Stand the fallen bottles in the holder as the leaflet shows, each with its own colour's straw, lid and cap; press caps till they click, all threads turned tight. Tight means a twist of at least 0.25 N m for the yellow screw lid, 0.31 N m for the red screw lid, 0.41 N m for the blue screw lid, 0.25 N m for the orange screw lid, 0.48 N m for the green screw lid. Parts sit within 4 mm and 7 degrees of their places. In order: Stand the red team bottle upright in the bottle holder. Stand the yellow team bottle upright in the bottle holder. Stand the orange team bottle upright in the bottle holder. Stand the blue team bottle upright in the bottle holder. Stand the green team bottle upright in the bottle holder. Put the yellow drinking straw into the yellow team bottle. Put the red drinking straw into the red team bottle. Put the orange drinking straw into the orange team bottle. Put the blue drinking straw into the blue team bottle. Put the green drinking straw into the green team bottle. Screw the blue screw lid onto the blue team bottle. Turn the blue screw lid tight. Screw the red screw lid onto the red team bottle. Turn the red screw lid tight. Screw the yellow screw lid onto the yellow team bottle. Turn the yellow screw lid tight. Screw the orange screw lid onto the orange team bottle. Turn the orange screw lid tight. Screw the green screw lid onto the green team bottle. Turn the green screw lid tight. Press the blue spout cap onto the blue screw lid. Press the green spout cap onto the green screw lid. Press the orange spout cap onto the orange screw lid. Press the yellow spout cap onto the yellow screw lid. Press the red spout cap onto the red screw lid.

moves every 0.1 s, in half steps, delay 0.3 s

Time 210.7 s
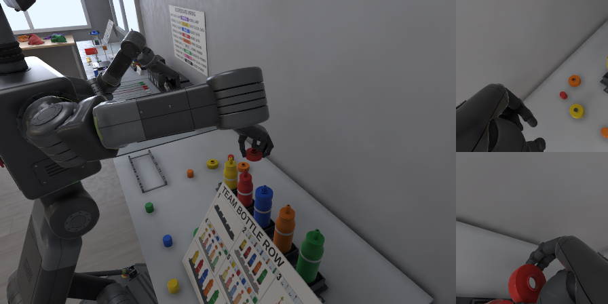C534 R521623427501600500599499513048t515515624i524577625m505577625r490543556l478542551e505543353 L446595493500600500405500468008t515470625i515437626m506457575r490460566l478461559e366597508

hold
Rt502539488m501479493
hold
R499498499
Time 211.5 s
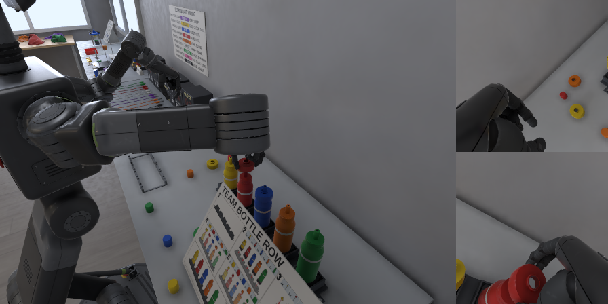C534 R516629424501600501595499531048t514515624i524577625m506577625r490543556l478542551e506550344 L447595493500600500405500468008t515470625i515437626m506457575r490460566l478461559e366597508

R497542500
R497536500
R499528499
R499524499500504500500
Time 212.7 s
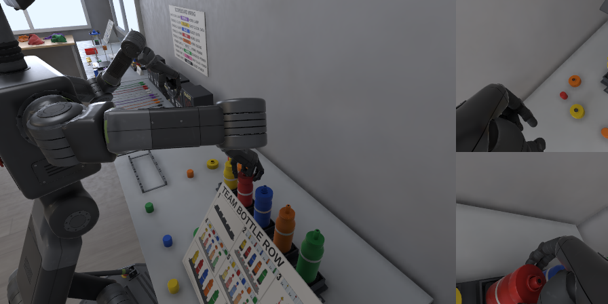C534 R516642424500600501597500476048t513515624i524577625m506577625r490543556l478542551e507558359 L447595494500600500405500468008t515470625i515437626m506457575r490460566l478461559e366596508

R499498499500538500500
R499498499500542500500
R499500499500568500500
R499500499500596500500e489522548
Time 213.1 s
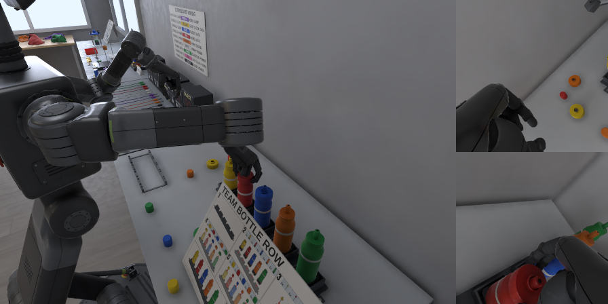C534 R516642424500600500585500447048t513515624i524577625m506577625r490543556l478542551e507560366 L446596493500600500405500468008t515470625i515437626m506457575r490460566l478461559e366596508

R499500499499614501500e487510551
R499500499500616500500e487498551
R499500499500618500500e488500538
R499500499500618500500
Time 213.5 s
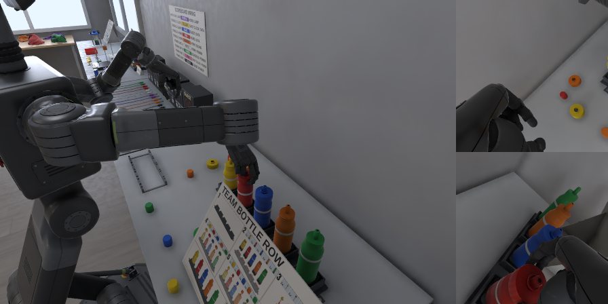C534 R516642424501600500548500412048t513515624i524577625m506577625r490543556l478542551e505564373 L446596493500600500405500468008t515470625i515437626m506457575r490460566l478461559e366596508

R499500496501618501500t506539488
R499500496500616500500
R499500496501616499500
R499500499501618499500
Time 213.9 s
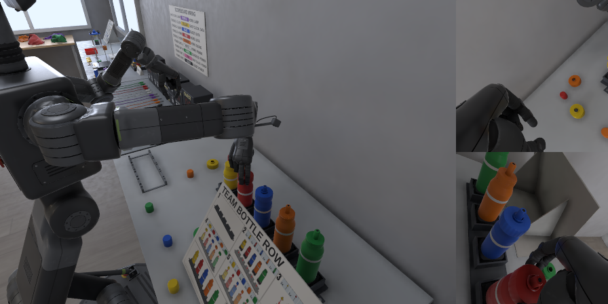C534 R516642424500600499471499404048t514515624i524577625m506577625r490543556l478542551e503565381 L446595494500600500405500468008t515470625i515437626m506457575r490460566l478461559e366597508

R497500497501616499500e515510439
R499500496500616500500
R499500496500618500500
R499500499503618500500
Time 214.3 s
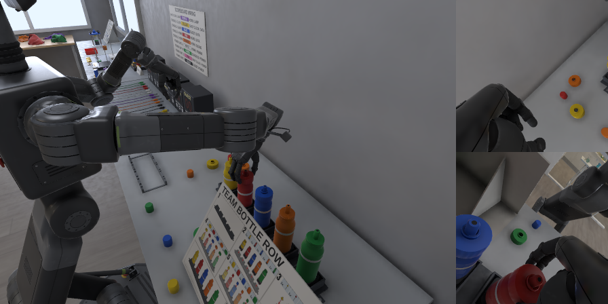C534 R516642424500600499411500454048t515515624i524577625m506577625r490543556l478542551e504569375 L446596494500600500405500468008t515470625i515437626m506457575r490460566l478461559e366597508

R499500499501616499500
R497500497501618499500
R497500497501616499500
R497500497501614499500
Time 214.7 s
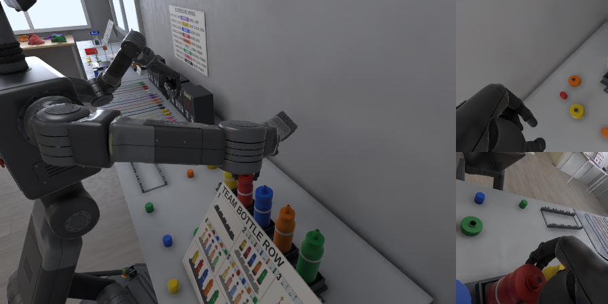C534 R516642424500600499405500532048t515515624i524577625m506577625r490543556l478542551e507570359 L447596493500600500405500468008t515470625i515437626m506457575r490460566l478461559e366597508

R497500497501598499500
R497500497501580499500
R497500497500570497500
R496500499500552497500
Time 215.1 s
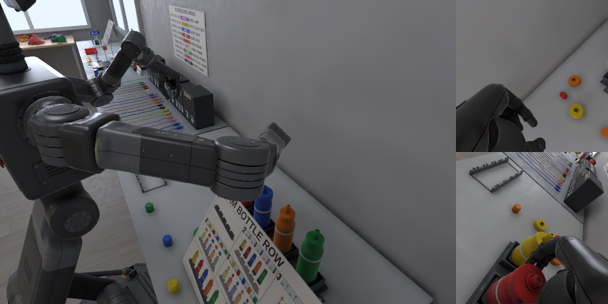C534 R516642424499600499455501589048t515515624i524577625m506577625r490543556l478542551e505568338 L446595493500600500405500468008t515470625i515437626m506457575r490460566l478461559e366597508

R494500500501526499500
R496500499
hold
hold
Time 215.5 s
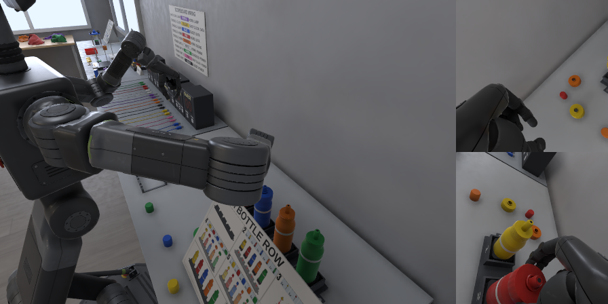C534 R516643424499600500496500600048t515515624i524577625m506577625r490543556l478542551e503563331 L447596493500600500405500468008t515470625i515437626m506457575r490460566l478461559e366597508

Rt503529493i498486497m500485496
R497500497500496497500t501509499i499496499m500496499
Rt500499500i500501500m500501500
R497500497499496499500t500499500i500501500m500501500
R496500499499492499500t500498500i500501500m500501500
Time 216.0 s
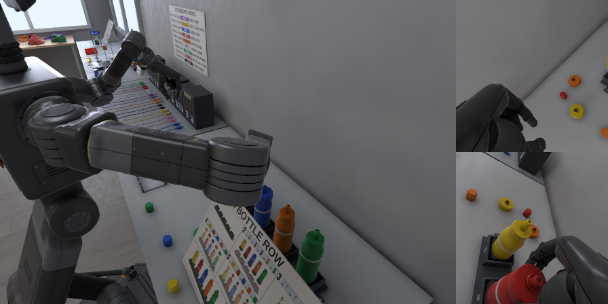C534 R516643424499600500497500600048t515514624i524577625m506577625r490543556l478542551e503563330 L447596493500600500405500468008t515470625i515437626m506457575r490460566l478461559e366597508

R497500500499484499500t500498500i500502500m500502500
R497498500500466500500t500494500i500506500m500506500r500499502l500499501
R497498500500448500500t500495500i500507500m500507500r500498504l500499504
R497496500500420500500t500498500i499504500m500505500r500497505l500499503
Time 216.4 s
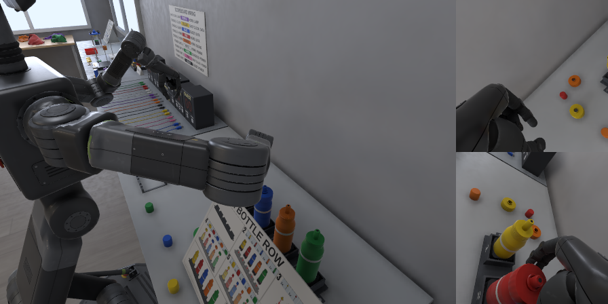C534 R516643423500600500493500600053t515512624i524580625m506580625r490543556l478542551e503563331 L447596493500600500405500468008t515470625i515437626m506457575r490460566l478461559e366597508

R497496500500400500500t500501500i499500500m500501500r500499506l501499505
R497496503500386500500i500498500m500498500l500500503
R497498503500384500500r500500504l500500503
R496498501500386500500t500501500i500499500
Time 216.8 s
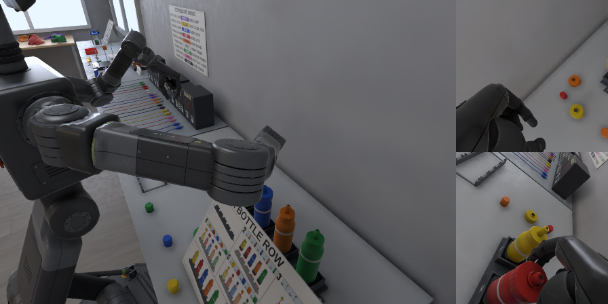C534 R516643423500600499454501589064t515507624i524586625m506586625r490540560l478540554e504567335 L447595493500600500405500468008t515470625i515437626m506457575r490460566l478461559e366597508

R497496500500384500500r500500502l500500501
R499496499499386499500r500500501l501500501
R499496499499384499500
R499498499497384497500
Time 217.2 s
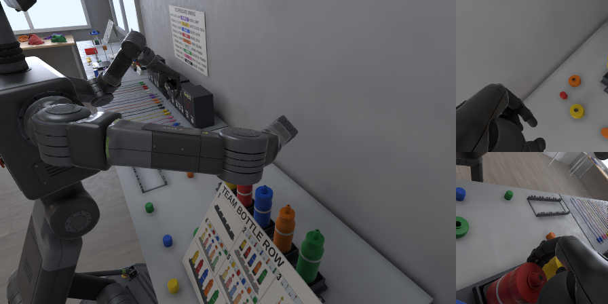C534 R516643424500600500405500531061t515509624i524584625m506584625r490540565l478540558e507571352 L447596493500600500405500468008t515470625i515437626m506457575r490460566l478461559e366597508

R499498499497386497500l500499501e486484581
R500498500497386497500
R501496499499386499500
R500496500499386499500
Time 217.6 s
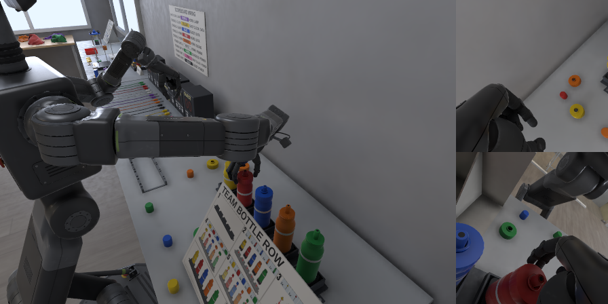C534 R515643424499600501411500455061t515509624i524584625m506584625r490540566l479540558e505572371 L447596493500600500405500468008t515470625i515437626m506457575r490460566l478461559e366597508

R500496500500384497500
R499498499500384497500
R500498497499386499500
R500498497500386500500
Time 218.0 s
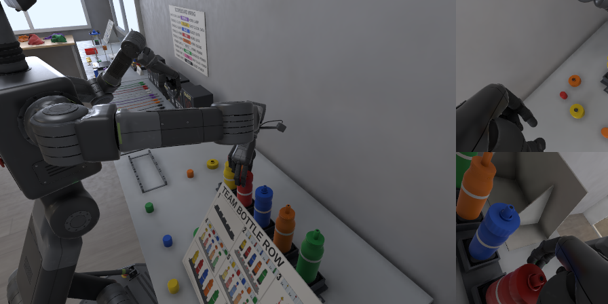C534 R515643424499600500467500405061t515509624i524584625m506584625r490540566l478539559e503568380 L446596494500600500405500468008t515470625i515437626m506457575r490460566l478461559e366597508

R499498499500386500500
R499498499500386500500
R499496499500388500500
R499498499500388500500
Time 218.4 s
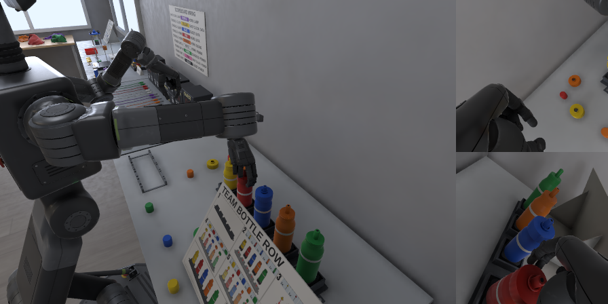C534 R516643424500600500544500410061t515509624i524584625m506584625r490540566l478539559e504562378 L446596494500600500405500468008t515470625i515437626m506457575r490460566l478461559e366597508

R499498499500388500500
R497498500500388500500e507494407
R499496499500388500500
R499498499500388500500e497516383
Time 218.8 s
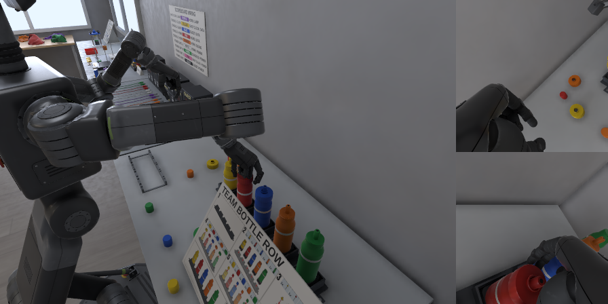C534 R516643424500600500594500467061t515509624i524584625m506584625r490540566l478539559e506557367 L446596493500600500405500468008t515470625i515437626m506457575r490460566l478461559e366597508

R499498499501388501500e488524386
R500498497501394501500
R500498497503398500500
R503494500503428500500
